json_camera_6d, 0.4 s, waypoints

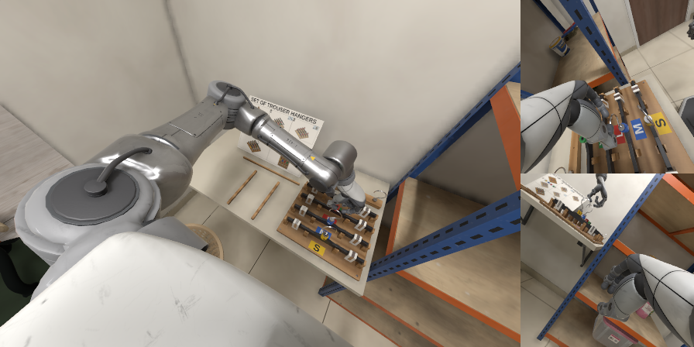R 301 660 468, 23 21 95, 41 -91 10, 26, tips 15 30 134, 25 71 135, 6 72 136, -11 72 131. L 276 128 624, -15 59 79, -93 -35 8, 6, tips 17 -34 122, 18 -67 124, 7 -47 80, -11 -43 71. Base. Head 33 51. Camera 1592, 0 -63 -78
{"right": {"position": [0.301, 0.660, 0.468], "rotation": [-0.881, -0.370, 0.295, 0.413, -0.906, 0.096], "gripper": 0.026, "thumb": [0.015, 0.030, 0.134], "index": [0.025, 0.071, 0.135], "middle": [0.006, 0.072, 0.136], "ring": [-0.011, 0.072, 0.131]}, "left": {"position": [0.276, 0.128, 0.624], "rotation": [-0.322, 0.730, -0.603, -0.935, -0.346, 0.079], "gripper": 0.006, "thumb": [0.017, -0.034, 0.122], "index": [0.018, -0.067, 0.124], "middle": [0.007, -0.047, 0.080], "ring": [-0.011, -0.043, 0.071]}, "base": [0.000, 0.000, 0.000], "head": [0.577, 0.888]}

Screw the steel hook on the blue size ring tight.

{"right": {"position": [0.301, 0.661, 0.468], "rotation": [-0.883, -0.367, 0.294, 0.410, -0.907, 0.099], "gripper": 0.026, "thumb": [0.015, 0.030, 0.134], "index": [0.025, 0.071, 0.135], "middle": [0.006, 0.071, 0.135], "ring": [-0.011, 0.072, 0.131]}, "left": {"position": [0.276, 0.143, 0.643], "rotation": [0.108, 0.772, -0.627, -0.983, -0.011, -0.182], "gripper": 0.006, "thumb": [0.017, -0.035, 0.123], "index": [0.018, -0.067, 0.124], "middle": [0.006, -0.047, 0.079], "ring": [-0.011, -0.043, 0.071]}, "base": [0.000, 0.000, 0.000], "head": [0.577, 0.888]}
